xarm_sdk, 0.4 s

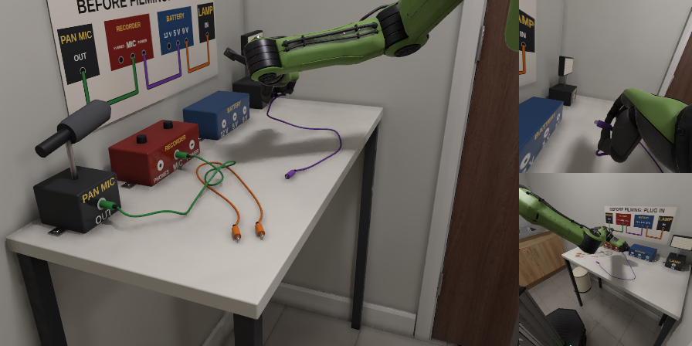R 299 -634 112, 5 -52 -86, -72 -62 33, 1, tips 17 36 106, 18 58 108, 7 45 63, -10 43 56. Base. Camera 518 476 419, -15 -90 -41, -99 17 -2
arm.set_servo_cartesian([298.9, -633.7, 111.6, 159.0, -23.6, -40.5])
arm.set_gripper_position(7)
arm.move_thumb(17.2, 36.0, 106.3)
arm.move_index(18.3, 58.4, 107.7)
arm.move_middle(6.6, 45.0, 63.4)
arm.move_ring(-9.9, 43.0, 56.1)
base.move(0.0, 0.0, 0.0)

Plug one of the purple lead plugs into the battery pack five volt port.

arm.set_servo_cartesian([301.7, -634.0, 110.5, 158.8, -23.4, -40.5])
arm.set_gripper_position(0)
arm.move_thumb(17.7, 39.5, 104.8)
arm.move_index(18.4, 55.1, 106.2)
arm.move_middle(6.6, 45.0, 63.5)
arm.move_ring(-9.9, 42.2, 55.7)
base.move(85.7, 0.8, 1.3)
